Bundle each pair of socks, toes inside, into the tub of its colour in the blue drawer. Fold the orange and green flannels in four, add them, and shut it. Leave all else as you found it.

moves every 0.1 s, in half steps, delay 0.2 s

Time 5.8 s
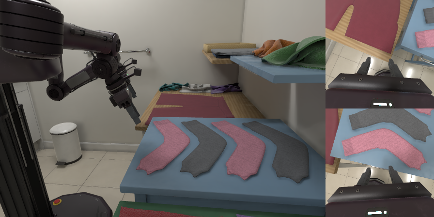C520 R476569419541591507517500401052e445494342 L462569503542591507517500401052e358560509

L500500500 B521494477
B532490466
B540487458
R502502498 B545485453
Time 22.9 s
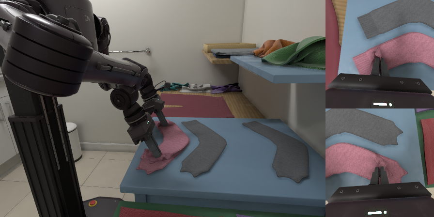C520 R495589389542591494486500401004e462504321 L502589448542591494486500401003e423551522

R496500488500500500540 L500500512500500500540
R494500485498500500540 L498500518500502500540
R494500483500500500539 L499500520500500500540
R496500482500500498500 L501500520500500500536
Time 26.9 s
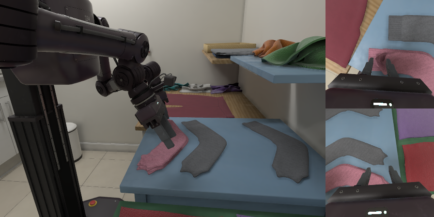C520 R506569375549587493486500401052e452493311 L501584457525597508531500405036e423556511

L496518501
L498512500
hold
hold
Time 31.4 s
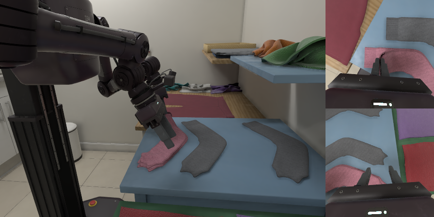C520 R506569375549587493486500401052e452493311 L501578456524597508531500405003e426557510

L498498502500500500540
L499496504500500500540
L497494506500500500540
L497494508500500500540
L497494506500500498540
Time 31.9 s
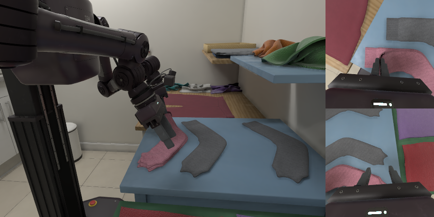C520 R506569375549587493486500401052e452493311 L501577456524597508531500405004e426557510

L499496504500500498527
L498498502500500500500
hold
hold
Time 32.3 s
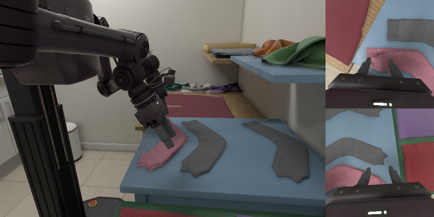C520 R506569376549587493486500401052e452493311 L501576457525596508531500405052e425557510

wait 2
R500498502 L508496501500504498500
R506498501 L518492502501510494500
R516500500 L536490499501516490500
R522502499 L552488497500522486500
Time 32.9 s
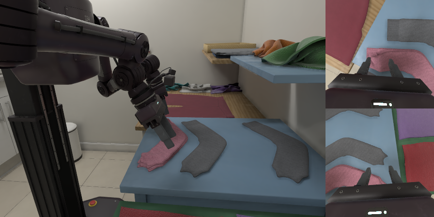C520 R506569376549587493486500401052e452493311 L502576457525596508530500405052e425557510

R530502498 L562490494500528484500
R536502497 L568490493502530484500
R542504499 L572492493502528484500
R546506498 L574494492502528482500
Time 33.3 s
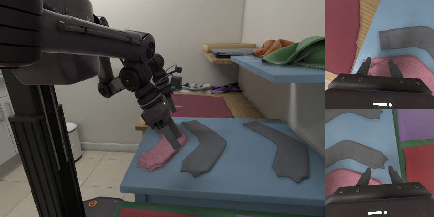C520 R511569375549587493486500401052e453493311 L512574457535594503514498401052e427558506

R548506498500500498500 L575494490502526482500
R552506497499500496500e518496514 L575496490500522484500
R560508498499500492500 L577498490498514484500
R566508497499500490500 L581502487498504486500
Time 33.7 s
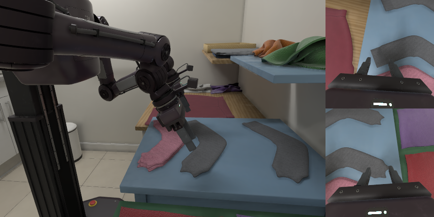C520 R522571374549587493486500401052e456494313 L529573454547588496492500400052e431560498

R572512497498500488500 L585506487498500486500
R582514497498500486500 L587510487498500486500
R589516498498500486500e528512529 L589514484498500486500
R595516498498500486500e532508532 L591516484498500486500
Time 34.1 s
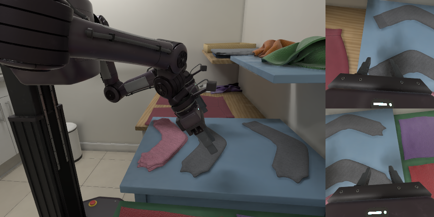C520 R537573374555583492486500401052e460495317 L548574452555583492486500401052e440559493

R596518497498500486500e536512542 L591520484498500486500
R593518498498500488500e534518542 L586520483496500488500
R570514499499500492500e527514535 L565514485497498492500
R544506498499500494500e520508528 L539508491499498494500
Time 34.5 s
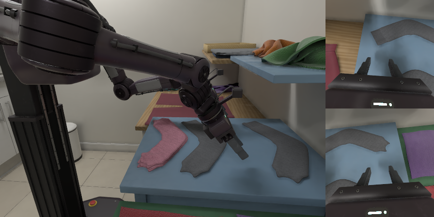C520 R558578373563577491486500401052e467498324 L568578448563577491486501401052e453556490

R518500500 L516502498499500496500
hold
hold
R498498502
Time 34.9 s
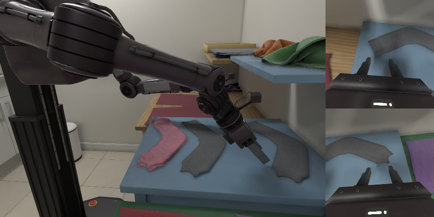C520 R570580372566575490486499401052e471500329 L579580445566575491486500401052e460553488

hold
Re492528499
Re481548494 L498498500
Re479554497
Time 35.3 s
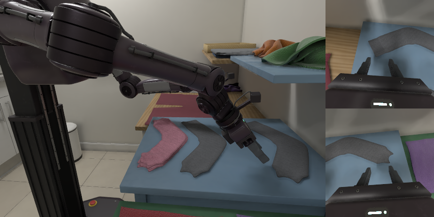C520 R570580372566574490486500401052e471500330 L578580446566574491486500401052e460553488

Re478556501
Re476558505
Re477554509
Re478554513
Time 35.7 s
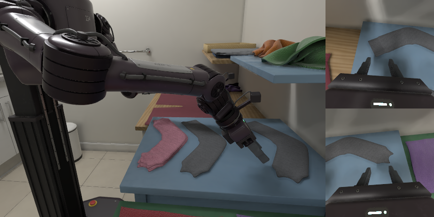C520 R570580372566575490486500401052e466511328 L578580445566574491486500401052e460553488

Re478552515
Re478552519
Re477550523
R498498502e477548527
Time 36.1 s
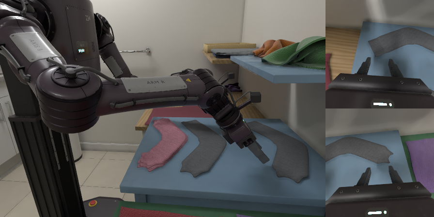C520 R570580372566575490486500401052e461523330 L578580445566574491486500401052e460553488

Re478548529
R498498502500500498500e478546533
Re478542535
Re481538537
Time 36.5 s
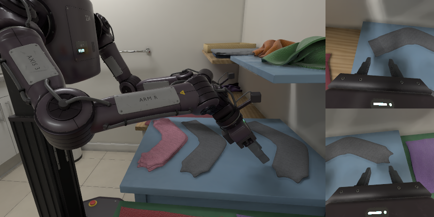C520 R570580372566575490486500401052e455534336 L578580445566574491486500401052e460553488

R498498500
R498498500e498508512
hold
hold
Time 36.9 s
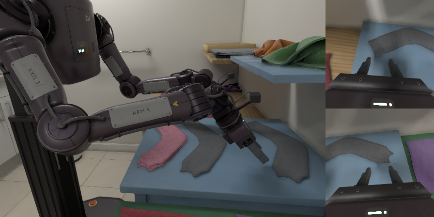C520 R569580372566574491486500401052e451542342 L578580445566574491486500401052e460553488

hold
R510500499 L510500499
R524504497 L524504497
R544508494 L542510495
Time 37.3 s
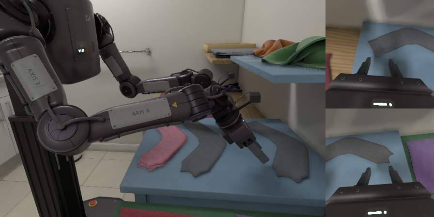C520 R570580372566574490486500401052e450542343 L579580445566574491486500401052e460553488

R558512492 L556514493
R559514492 L558512492
R550514494 L550512494
R536512495 L536512495
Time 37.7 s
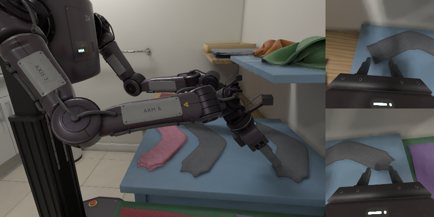C520 R579582371566574490486500401052e457539347 L588583444566575491486500401052e467549484

R524510497 L522512497
R512512498 L512512498
R506512499 L506512499
R502512500 L500512500
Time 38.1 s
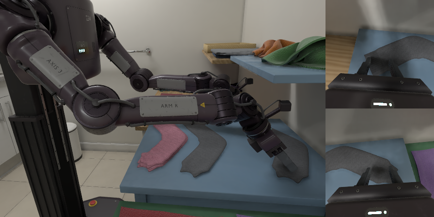C520 R588586370566574490486500401052e465534352 L597586443566575491486500401052e475543480

R500510502 L500510500
R498506502 L500506500
R498502500 L498504500
hold
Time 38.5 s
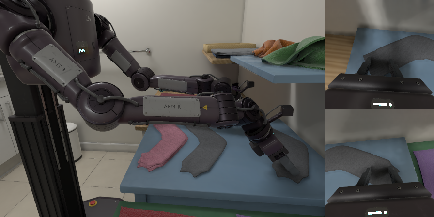C520 R590589369566574490486500401052e466534354 L598589443566574491486500401052e476542479

hold
R498504502500500502496 L498504498500500500496
R497502504 L496504497
R497502506500500500500 L495504493
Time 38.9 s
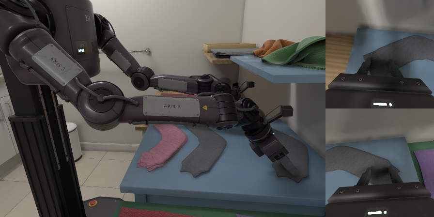C520 R590589370567574490486500401052e466533354 L598589443567574491486500401052e476542479

R497502510 L495504491
R498502512 L494504489
R500502512500500502496 L494504489500500502496
R500502514 L494504487
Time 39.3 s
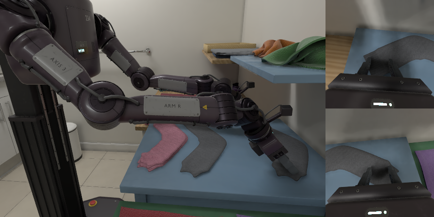C520 R590589371567574491486500401048e467533355 L598589441567574491486500401048e476542478

R498502514500500500496 L494504489500500502496
R497502510 L495504491
R497502506500500500496 L495504495500500500496
L496504497
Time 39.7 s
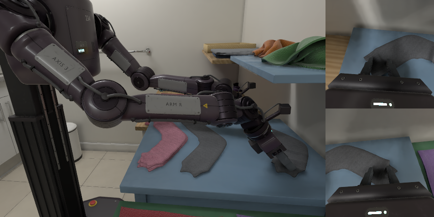C520 R590589374567574491486500401040e467533356 L598589438567574491486500401040e477541477

R496502501500500502496 L496504499500500502496
L496504501
R496502499500500500496 L496504503500500500496
hold
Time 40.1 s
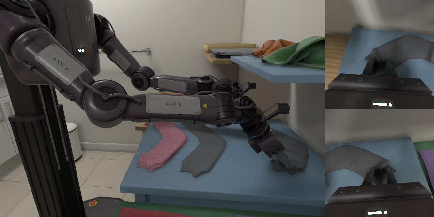C520 R591589375567574491486500401032e468533357 L598589437567574491486500401032e477541477

R496502499500500500496 L496504501500500502496
hold
R498502500498500502496 L496504503500500502496
hold
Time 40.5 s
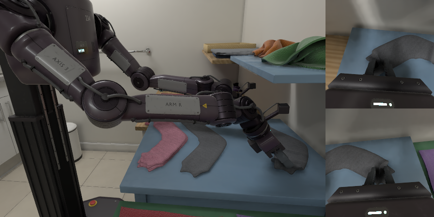C520 R590589375567574491486500401024e467533356 L598589437567574491486500401025e477541477

R496502499500500500496 L496504503500500500496
R496502499
R496502499500500502496 L496504501500500502496
hold
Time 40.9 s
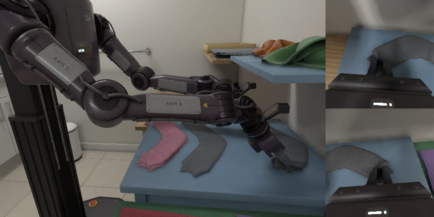C520 R591589375567574491486500401017e468533357 L598589437567574491486500401017e477541477

R498502498500500500497 L496504503500500500497
hold
R496502499500500500497 L496504503500500502497
hold
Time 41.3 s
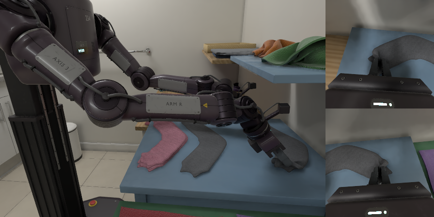C520 R591589375567574491486500401009e468533357 L598589437567574490486500401010e476541477

R496502499500500502497 L496504501500500502497
hold
hold
R494496499 L494498501
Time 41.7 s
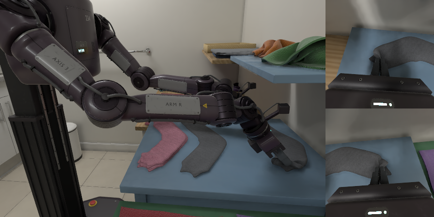C520 R591589375567574491487500401004e467533357 L598589437566574490486500401003e477541477

R490490501 L490492501
R484478502498500500504 L482478502500500500504
R476466503 L474466503
R467456506 L468458504
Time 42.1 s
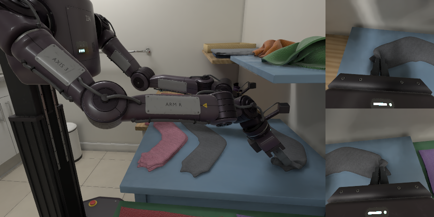C520 R590589375566575491487500401004e467534356 L597589437566574490486500401003e476542477

R461456507 L460456505
R452454506e477512475 L452454506
R444452507 L444452507
R437452508 L437452510
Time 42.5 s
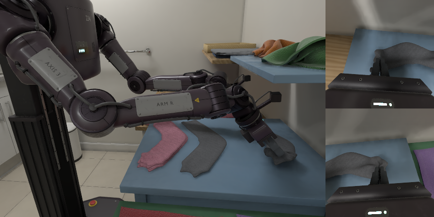C520 R583580376566574491487500401004e462537351 L590580438566574490486500401003e471546480

R433458509 L433458511
R429470511 L431472511
R427484510500502500500 L427486512
R423496512 L421494512
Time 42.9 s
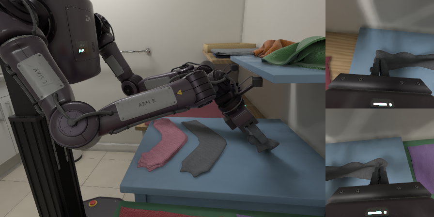C520 R570570378566574491487500401004e453542346 L577570440566574490486499401003e462552485

R417500513 L417500513
R415502513 L417502513
R419504511 L421504510
R433510509500500502500 L433510511502500502500
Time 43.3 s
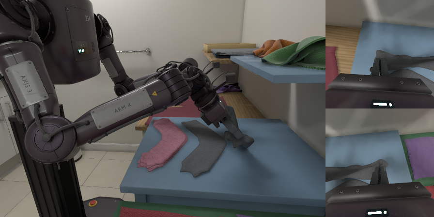C520 R553568380566574490486500401004e441548343 L560568442566574490486499401003e451556494

R444516507501500506500 L443516510503500504500
R452528506501500508500 L453528508501500506500
R458540505501500508500 L461540507501500508500
R464540505501500506500 L464540505501500508500
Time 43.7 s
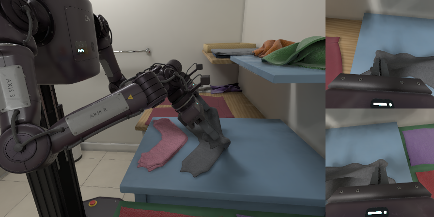C520 R538570382565575491486500401004e430550340 L545570444565575491486500401003e442557504

R470536504501500504500 L468536504501500506500
R474530503501500504500e493488477 L474530505
R476526503e497486476 L478526505
R482522502500500500500e497488478 L482522502
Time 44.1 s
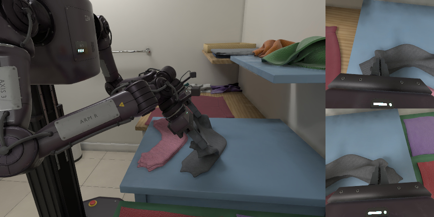C520 R530579383562578491486500401004e425550337 L537579446561579491486500401003e436557507

R486518504 L484518502
R490512501 L490512501
R494506501 L494506501
R496502501 L496502501
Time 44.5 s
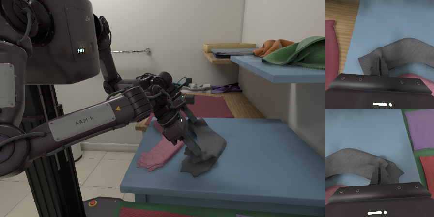C520 R526584383561579491486500401004e424547332 L533584446561579491486500401003e433556511

hold
hold
hold
R498498498500500500540 L499498504500500500540
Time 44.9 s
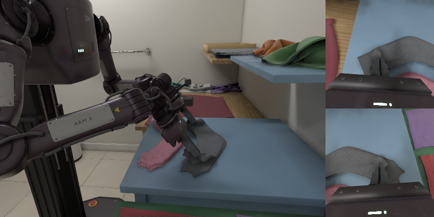C520 R526585383561579491486500401004e424546331 L533585446561579491486500401003e433556511

R497498494500500500540 L499498508500500500540
R494498489500500500540 L498498512500500500540
R494498483500500500540 L498498518500500500540
R494498483500500500540 L500498518500500500540
R496496482500500500536 L500498518500498500540
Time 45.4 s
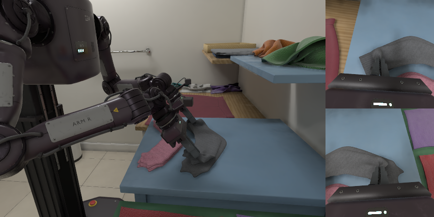C520 R525585382561579491486500401006e422546330 L533585448561579491486500401003e431556511

R496496486 L500496514500498500527
R497498492 L499498510500500500500
hold
hold
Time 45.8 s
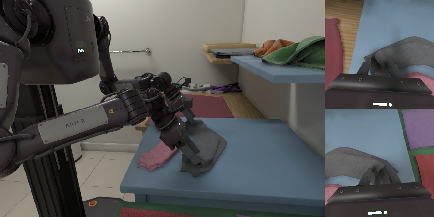C520 R524585378561579492486500401053e419546330 L533585452561579492486500401056e428556510

L498498500
hold
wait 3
Le491506481
Le484510468
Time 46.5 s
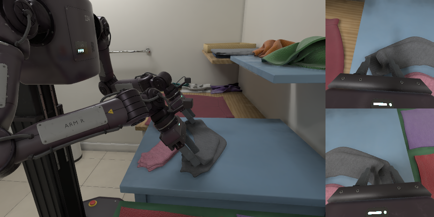C520 R524585378561579491486500401057e419546330 L533585452561579492486500401056e428557510

Le483510464
Le488508469
Re489510511
Re477520525
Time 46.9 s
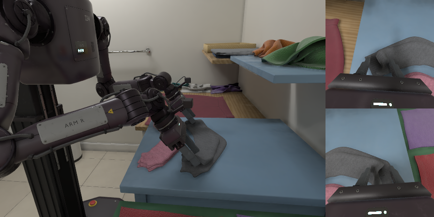C520 R524585378561579491486500401057e419546330 L533585452561579491486500401056e425558504

Re476524531
Re478522531
R498496500500500498494e482518529 L498496500
R498488500e488512520 L498486500
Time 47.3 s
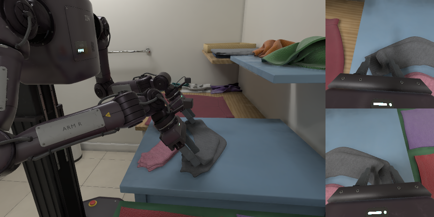C520 R524585378561579492486500401057e415550334 L533585452561579492486500401056e424559503

R496476499e496508517 L496474503
R496458497 L495460505
R492450497498498502494 L493452509
R487456496493492505500 L492456515500500502500
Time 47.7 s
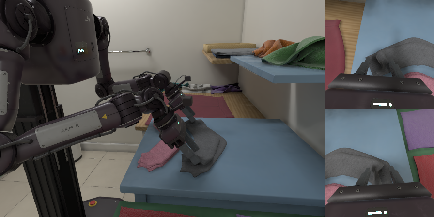C520 R524582378561579492486500401052e412553339 L533582452561579492486500401056e425559503

R485468494489484506494 L492468519501500504500
R481478490487478508500 L491476525501500506500
R474480489485474508500 L491478536501500508500
R468482488483474508500 L486482546501500508500
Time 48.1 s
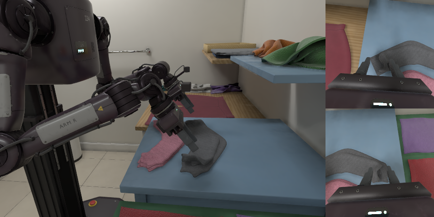C520 R522573377560580492493495400040e410557349 L531573455560580492486500401056e426559503

R464484487481474511500 L485484554501500506500
R462486485483474510500 L486486562501500506500
R457490483483476510497 L485490569501500508500
R453494482483476508500 L484494575501500508500
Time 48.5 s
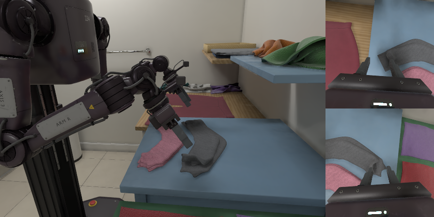C520 R516569374555583494514483402040e406560364 L529569465555583492486500401056e420560494

R455496482485478508500 L485496573503498506500
R466498484489484508500 L487496554503498504500
R477498491493490505500 L493498535
R489498495 L496500517e508500499
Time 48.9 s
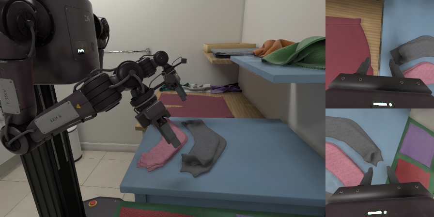C520 R506568370551586493533473409040e401560379 L526568481551586492486500401056e417560479

Le503500510
R498500500500500500500 L498498500
L498498500500500500500
hold
